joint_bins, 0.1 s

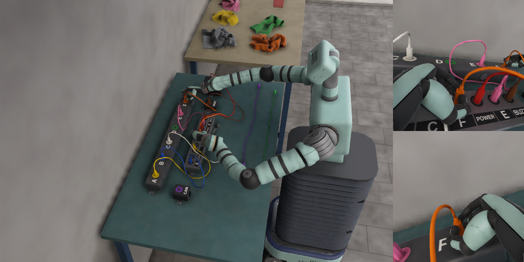R joints 68 41 -59 46 103 -10 47, 772 -217 923, 45 77 -45, 87 -49 4, 2, tips 16 28 89, 15 48 91, 5 37 53. L joints 62 39 -61 82 46 -23 103, 628 3 909, 10 -85 -51, -100 -10 -3, 0, tips 16 -28 90, 15 -49 92, 6 -31 68. Torso joints 231. Base. Camera 231 1373 2275, 21 -69 -69, -97 -24 -5

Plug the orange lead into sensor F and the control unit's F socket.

128 128 128 128 128 128 128 0 129 128 128 128 128 128 128 128 128 128 128 128 128 128 128 128 0 128 128 128 128 128 128 128 128 128 128 128 128 128
